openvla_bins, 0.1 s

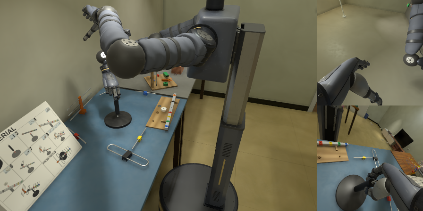R -234 -47 1224, 0 83 56, 44 50 -74, 16, tips 15 30 124, 23 61 126, 5 62 125, -11 43 55, -22 42 51. L -300 -330 952, -71 31 63, -2 88 -47, 96, tips 15 12 123, 21 -106 124, 4 -106 125, -13 -107 122, -28 -104 102. Camera 792, 0 -84 -55

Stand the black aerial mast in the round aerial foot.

128 130 129 127 128 127 4 128 128 128 128 128 128 128 128 128 128 128 128 128 128 128 128 128 128 128 128 128 255 128 128 128 128 128 128 128 128 128 128 128 128 128 128 128
